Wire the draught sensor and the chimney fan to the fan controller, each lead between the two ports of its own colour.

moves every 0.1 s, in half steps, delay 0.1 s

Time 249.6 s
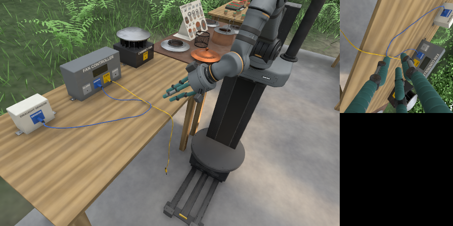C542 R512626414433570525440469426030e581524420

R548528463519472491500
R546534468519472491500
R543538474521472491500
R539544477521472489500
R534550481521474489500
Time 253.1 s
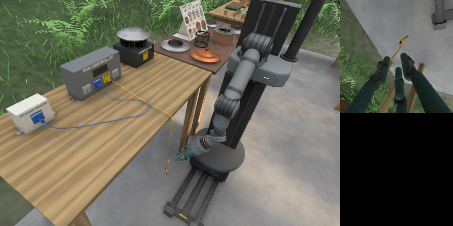C542 R536747425442581506580559492030e571630410

hold
hold
hold
R500506500e498506500
R500520500e498520500
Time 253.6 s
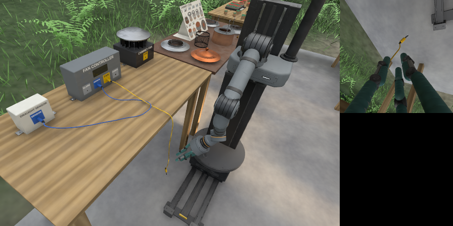C542 R536747425442581506581559492030e571630410

R500536500e500534500
R500546500e502546502
R500554500e505552507
R500550500e503548506
R500540500e500540500
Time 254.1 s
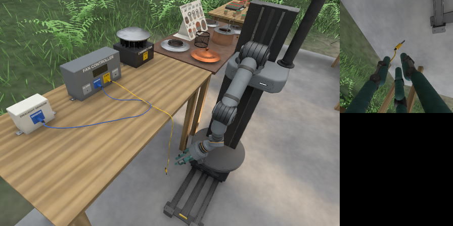C542 R536759425442581506580559492030e572640411

R500536498e497536496
R500540500e498540498
R500544500e500544500
R500542500e500542500
R500542500e500540500
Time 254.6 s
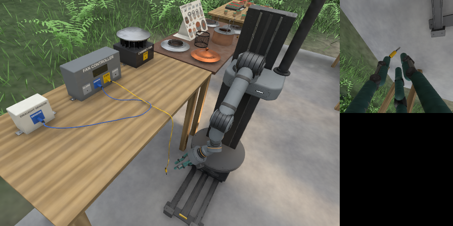C542 R536770425441581506580559492030e572652411

R500536500e497536496
R500524500e493526491
Re495510493
hold
R498500500
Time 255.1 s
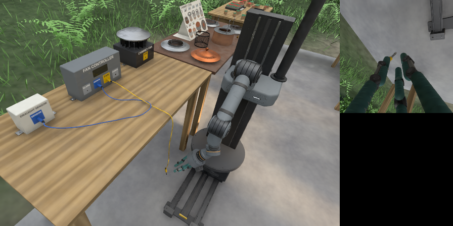C542 R536777425441581506580559492030e571660409

hold
hold
R496500501498498498500
R490500503496498497500
R479502507491496493500
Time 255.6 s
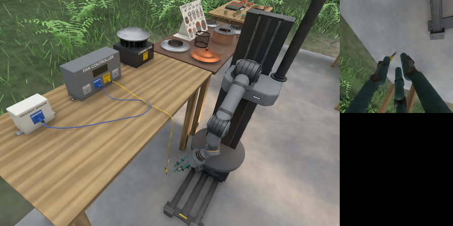C542 R535777425442581504581558492030e570660410

R471502510487496490500
R469500510486494486500
R471500510488494485500
R479500507491496491500
R487500506493498495500
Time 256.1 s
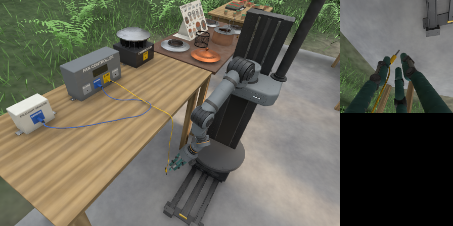C542 R528777428451587493587548490030e552657420

R492500501
R498502500500500498500
hold
R500500500
hold
R498502500
R494504499
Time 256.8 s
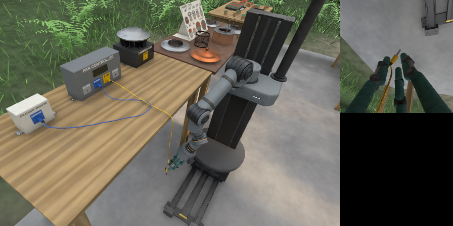C542 R527777428453588491588546490030e548656424

R490508497
R488512498
R488512498
R488512498
R488512498
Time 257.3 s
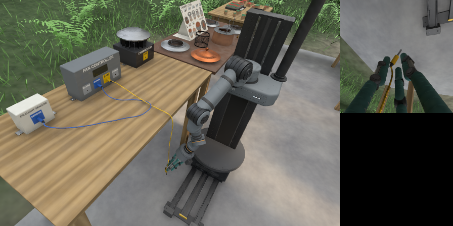C542 R524779428453588491588546490030e547657426

R488510498500500500494
R490508497
R494506499
hold
hold
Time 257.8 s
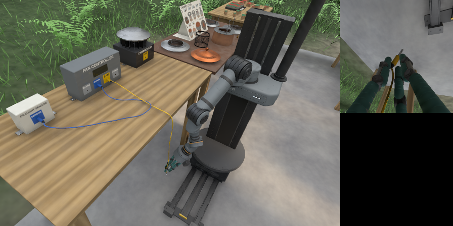C542 R521782427453588491588547490024e548659427

R500500500500500500476
hold
hold
hold
hold
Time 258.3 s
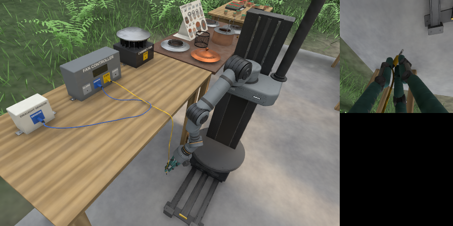C542 R521782427453588491588546490016e548659428

hold
hold
hold
hold
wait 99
R504496497
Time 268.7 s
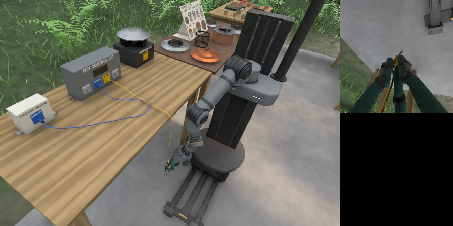C542 R521782427453588491588546490015e548659428

R507488493498504500500
R516470486495512505500
R525452476493520507500
R531440472491526509500
R529432472487528510500
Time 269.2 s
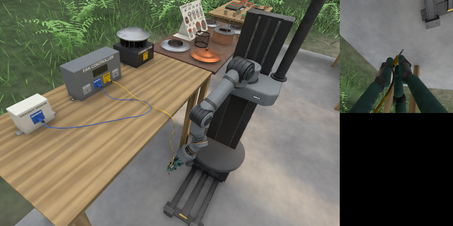C542 R525774423449586493585548478015e550655420

R523426475485530508500
R517420478485532508500
R513416478485532508500
R510412481485534506500
R506412483483534506500
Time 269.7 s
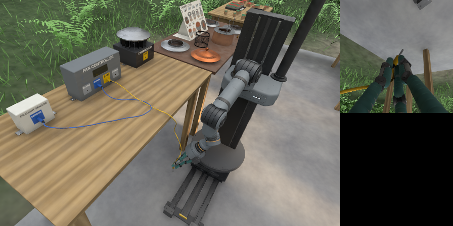C542 R531752417442582497571548448015e559639403

R504410485483534506500
R502410488483532506500
R502410486483532506500
R502412488483532508500
R500410488483534508500
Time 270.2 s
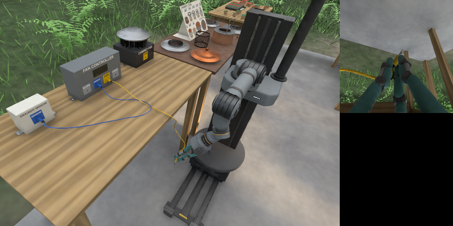C542 R532727413438579501549539422015e564617395

R500408488483534506500
R500410488481532507500
R499410490481532509500
R499408490483532508500
R499408490483532508500
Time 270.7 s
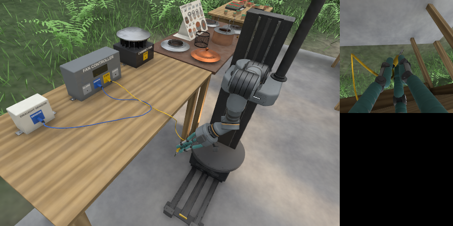C542 R533702410435576507520526406015e573591394

R499408490481532509500
R497408490481532509500
R497408490481532509500
R499408492481532509500
R499408492481532509500
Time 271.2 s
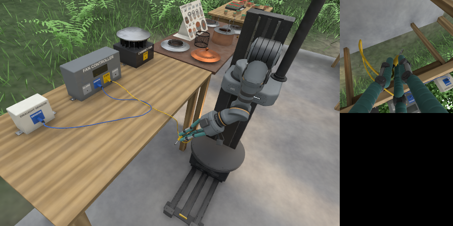C542 R532677407433573513490508401015e584567404

R499410492481530509500
R497412494481530511500
R494416503481532511500
R493422509481532511500
R492426517481530511500
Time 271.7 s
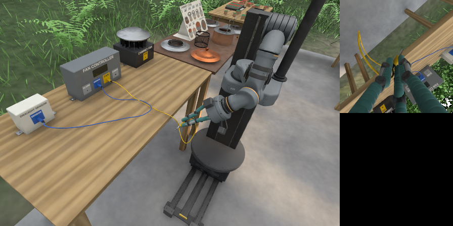C542 R531653406432571519462488408015e595551418

R491432525481530511500
R488440534481530511500
R487448540481530511500
R485454550481530511500
R482460561483530510500
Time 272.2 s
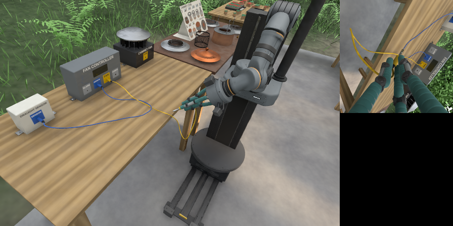C542 R529636415432569525440467427015e601544431

R479468571481530511500
R478476580481530511500
R478484590481530511500
R476492596483530510500
R475500600483528510500e502494530
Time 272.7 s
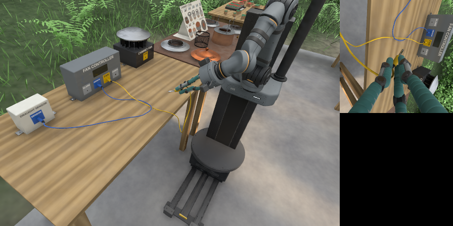C542 R523629437433567531427450454015e603541444

R473506602485526510500e505496522
R475508602485524510500e502500514
R475510602485524508500e495500509
R475510600485524508500e485500508
R477512600487522510500e477504509
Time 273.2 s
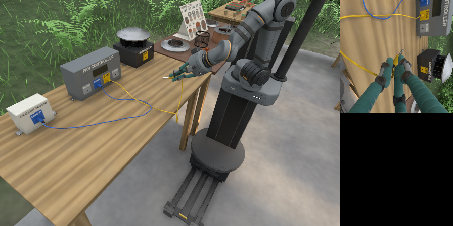C542 R515631466436568537424438481015e603540451

R477512598489522510500e471506510
R476510594489520510500e462504517
R474512592487520510500e459506522
R474514590487518510500e457508526
R477512586489518510500e456508530
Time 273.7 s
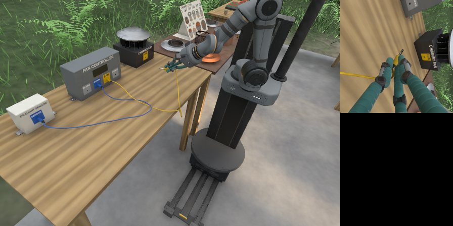C542 R508635492438567541428431504015e595541455

R477512582491516509500
R474514580491514509500
R478514576491514509500
R478514574491514509500
R477514570493512507500
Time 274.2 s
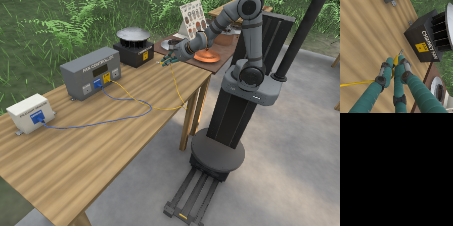C542 R502639515439566543435427522015e583545465

R476514566493508507500
R476514562495506509500
R477516556495506509500
R475518552497504506500
R474520546499500506500
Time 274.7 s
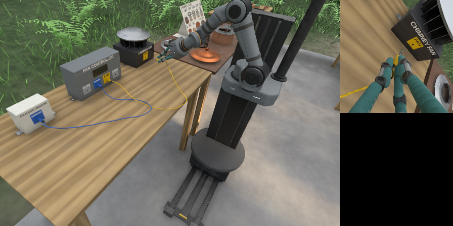C542 R496643532438565544442425531015e576552476

R476520544499498506500e479532537
R475522542499496506500e475526538
R473524540499496506500e469522538
R476522533497496506500
R480518529
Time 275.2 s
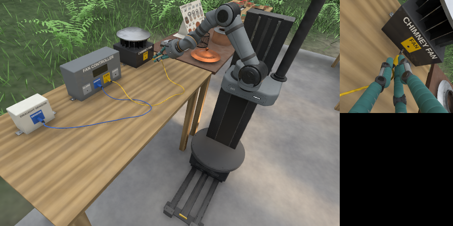C542 R489649544434563542445422531015e569560486

R487512522498498502500
R494506513500498502500
hold
R500500500
hold
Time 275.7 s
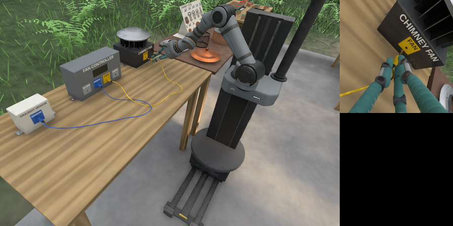C542 R486651548432562540446421531015e566563491

hold
hold
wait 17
R500500502
R499502506500502500500
R495502509
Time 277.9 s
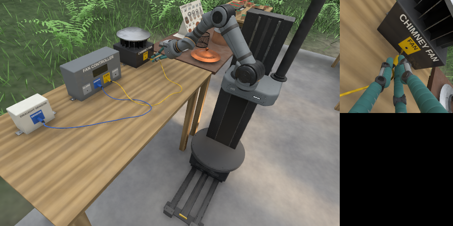C542 R486652548432562540447421531015e566563491

R495502509500502500500
R497500510500504500500
R497500508
R495500507
R493500505
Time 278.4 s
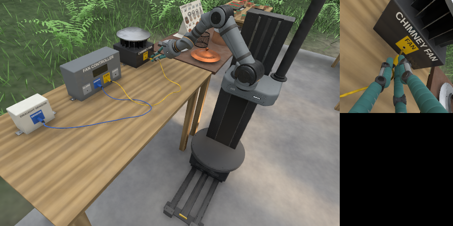C542 R485652551433562542447421532015e564564492

R493500505
R493500505
R491500505
R491500505
R491500505
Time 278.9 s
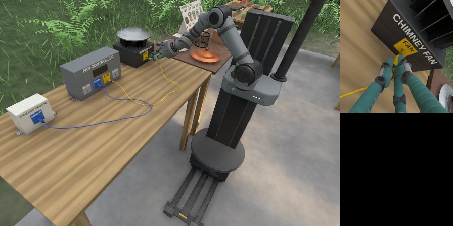C542 R483652552433562542447421532015e563565493

R491500505
R491500507
R491500507
R489498508
R487498508
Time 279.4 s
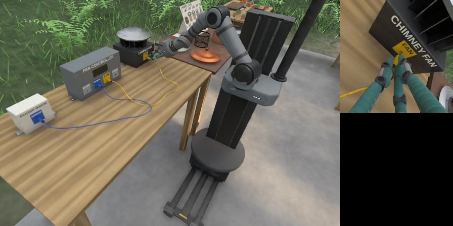C542 R480652553433562541447422532015e561566494

R485498508
R487498508503500504500
R487498508
R483496510503500504500
R480496513503500506500
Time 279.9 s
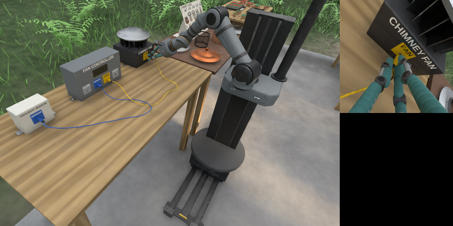C542 R479652554433562542447421532015e559567495

R478496515
R474494516
R474494516
R478494515
R478494515
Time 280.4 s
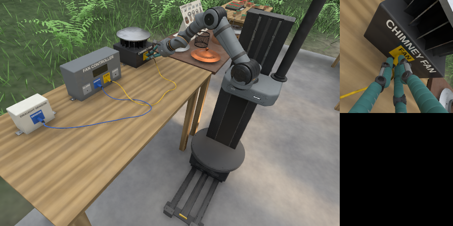C542 R476652556433561542448421532015e558567496

R474494516
R470494518
R494504503500500500500
hold
hold
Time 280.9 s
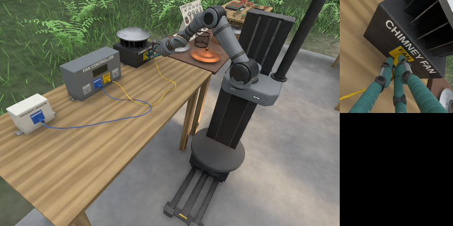C542 R476652556434562542447422533015e557567496

hold
hold
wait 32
R498504502
R502504500
R504504497500500500510
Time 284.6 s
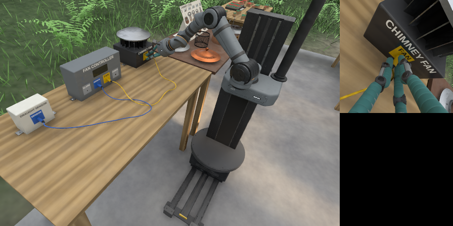C542 R476652556433562542447421533015e557567496

R506504497500500500507
hold
hold
hold
R502496498
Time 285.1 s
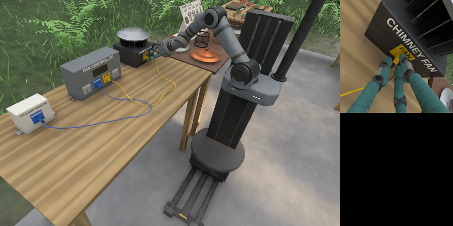C542 R477653556433562542448421533022e558567496

R507492495500500498500
R519480487497500496500
R528470482497500496500
R519478487e509468491
R505494495e489476506
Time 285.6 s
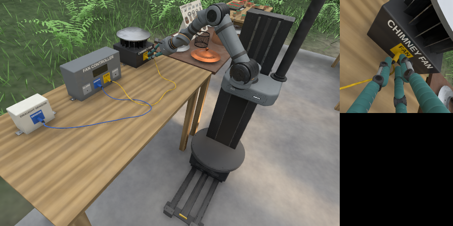C542 R481649553434563541446423533022e561562493

Re483478510
Re483480512
Re483482512
hold
hold
